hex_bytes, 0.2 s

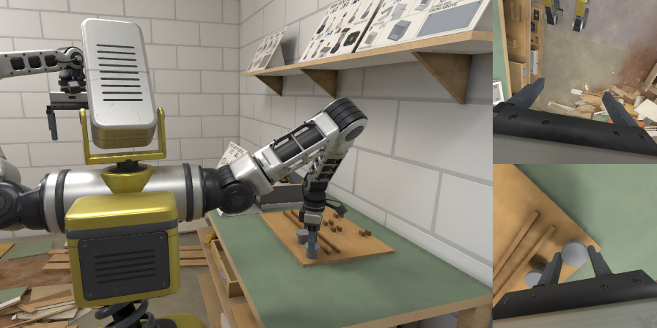R 217 476 942, 0 100 0, -31 0 -95, 49. L -479 125 909, 0 100 0, -96 0 -28, 110. Base. Camera 1371, 0 22 98, 100 -1 0

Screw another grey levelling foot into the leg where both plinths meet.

8008008008008008009A8800800800800800800000800800800
